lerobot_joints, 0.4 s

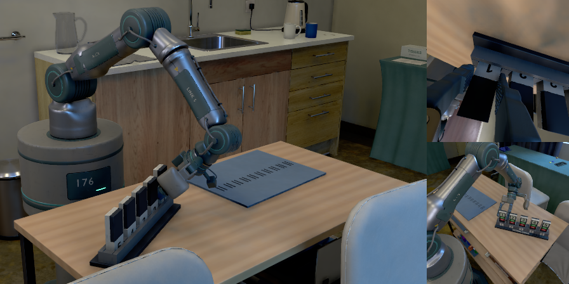R joints -17 54 83 -15 85 164, 505 74 69, -55 -43 -71, 63 -78 -2, 47. Torso joints 124. Base. Camera 1773 -577 697, -80 51 -32, 53 84 2
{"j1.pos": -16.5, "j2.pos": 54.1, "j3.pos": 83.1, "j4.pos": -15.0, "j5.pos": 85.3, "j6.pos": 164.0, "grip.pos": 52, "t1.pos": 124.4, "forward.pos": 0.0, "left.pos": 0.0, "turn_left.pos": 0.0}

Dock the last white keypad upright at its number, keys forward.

{"j1.pos": -16.5, "j2.pos": 54.9, "j3.pos": 83.0, "j4.pos": -15.0, "j5.pos": 84.8, "j6.pos": 164.2, "grip.pos": 58, "t1.pos": 124.4, "forward.pos": 0.2, "left.pos": -0.2, "turn_left.pos": 0.0}
